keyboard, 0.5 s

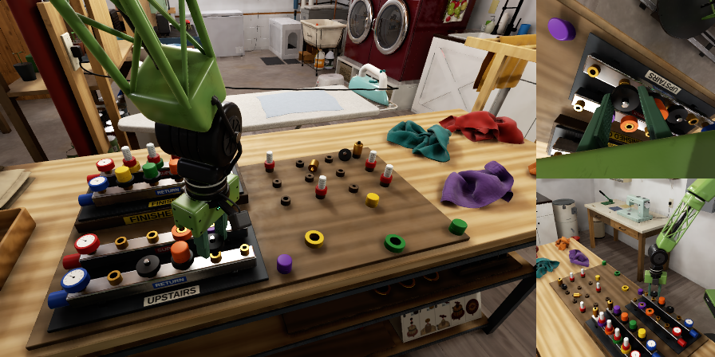R -105 410 353, -6 100 3, -50 -1 -86, 39. Base. Camera 1367, 0 59 81, 100 0 0

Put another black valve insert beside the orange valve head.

> d2 f14 l1 x10
